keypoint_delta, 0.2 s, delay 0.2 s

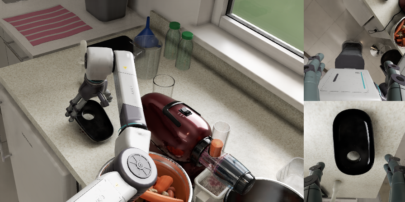R -131 838 1005, -14 95 27, -80 5 -60, 126, tips 0 -75 146, 12 74 147, -12 74 147. L -370 472 621, 0 100 0, 99 0 -12, 126, tips 0 75 145, 12 -74 147, -12 -74 147. Camera 1824, 5 62 78, 100 -9 0

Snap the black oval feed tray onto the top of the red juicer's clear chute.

R496535511498501500499501498t500500500i500500500m500500500 L500500500
